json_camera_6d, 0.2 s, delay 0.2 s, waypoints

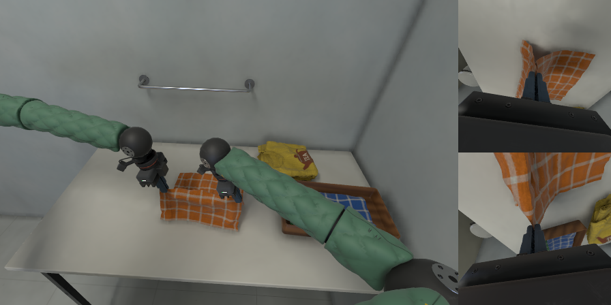R 30 151 766, 33 71 62, 16 -69 71, 3. L -224 122 792, 20 73 65, 16 -68 71, 3. Base. Camera 745, 2 -77 -64
{"right": {"position": [0.030, 0.151, 0.766], "rotation": [-0.933, 0.135, 0.335, 0.156, -0.686, 0.710], "gripper": 0.003}, "left": {"position": [-0.224, 0.122, 0.792], "rotation": [-0.968, 0.039, 0.249, 0.156, -0.683, 0.714], "gripper": 0.003}, "base": [0.000, 0.000, 0.000]}

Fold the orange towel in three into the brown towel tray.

{"right": {"position": [0.042, 0.090, 0.715], "rotation": [-0.930, 0.133, 0.343, 0.156, -0.703, 0.694], "gripper": 0.005}, "left": {"position": [-0.212, 0.061, 0.741], "rotation": [-0.969, 0.036, 0.243, 0.149, -0.702, 0.697], "gripper": 0.006}, "base": [0.000, 0.000, 0.001]}
